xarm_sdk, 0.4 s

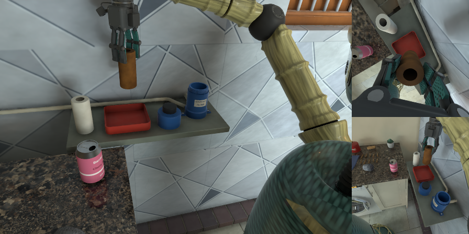R 720 63 1192, -1 -1 -100, 27 -96 1, 55. Base. Camera 72 490 1444, 58 -61 -54, -70 -72 6
arm.set_servo_cartesian([720.1, 63.5, 1192.2, 179.6, 0.7, 15.5])
arm.set_gripper_position(415)
base.move(0.0, 0.0, 0.0)

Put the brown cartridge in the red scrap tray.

arm.set_servo_cartesian([723.6, 68.1, 1104.8, 179.8, 0.4, 15.4])
arm.set_gripper_position(340)
